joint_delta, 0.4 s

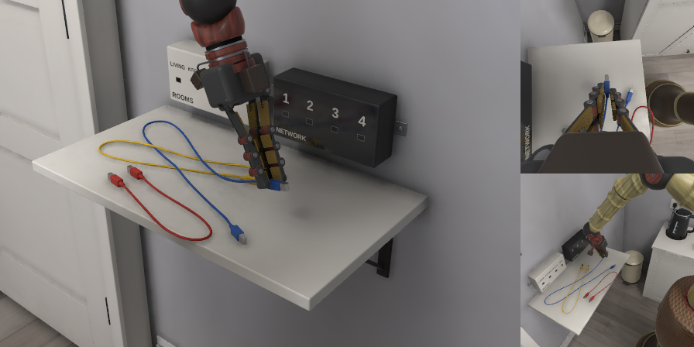R joints -3 25 31 86 -36 43 116, 633 -75 87, 3 -40 -92, -100 -8 1, 11. Torso joints 281. Camera -1 -715 582, 61 63 -48, 72 -70 0

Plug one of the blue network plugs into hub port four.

R452517521489309546478489
